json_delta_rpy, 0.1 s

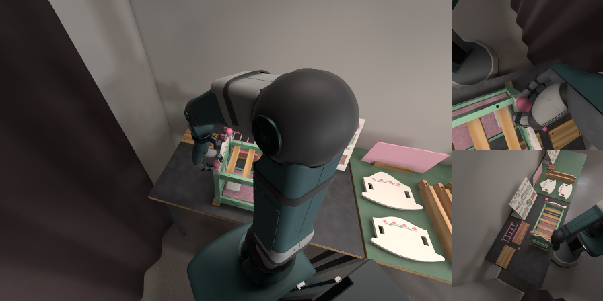R 384 -7 341, -12 -59 -80, 16 78 -60, 33, tips 15 23 124, 21 70 125, 4 71 125. Base. Camera 9 139 895, 57 -29 -77, -45 -89 0

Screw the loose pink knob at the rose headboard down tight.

{"arm": {"position": {"x": -0.6, "y": 0.0, "z": 0.6}, "rotation": {"roll": 0.0, "pitch": 0.0, "yaw": 12.6}}}
